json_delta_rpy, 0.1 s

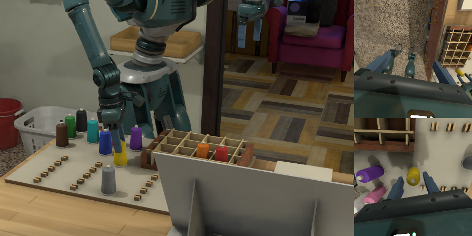R 228 -541 77, 15 8 -98, 46 -89 0, 51. L 410 -76 323, 0 0 -100, 0 -100 0, 110. Base. Camera 1154 -1819 772, -47 81 -36, 86 51 3

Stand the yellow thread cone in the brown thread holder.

{"right": {"position": {"x": 0.5, "y": -0.7, "z": -0.7}}}
